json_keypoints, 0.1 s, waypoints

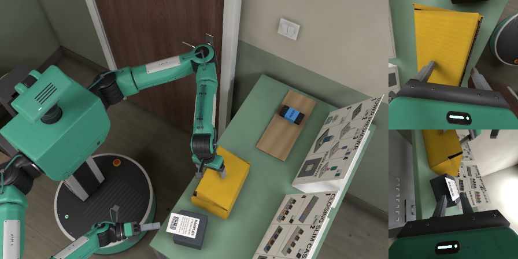R 543 -38 90, 66 74 -11, 24 -6 97, 34. L 588 255 125, 18 3 -98, -96 -20 -18, 93. Base. Camera 945 -250 1567, -32 37 -87, 79 61 -3
{"right": {"points": [463.2, -126.2, 103.6, 536.5, -35.8, 63.6, 549.3, -39.2, 116.1]}, "left": {"points": [566.2, 251.8, 242.5, 533.8, 244.1, 114.2, 642.2, 266.4, 134.9]}, "base": [0.0, 0.0, 0.000]}

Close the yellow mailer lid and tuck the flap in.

{"right": {"points": [473.6, -134.4, 101.9, 542.9, -43.6, 56.3, 552.0, -39.9, 109.5]}, "left": {"points": [560.1, 250.6, 218.8, 519.6, 241.0, 93.1, 628.7, 263.4, 106.2]}, "base": [-0.2, 0.0, 0.001]}
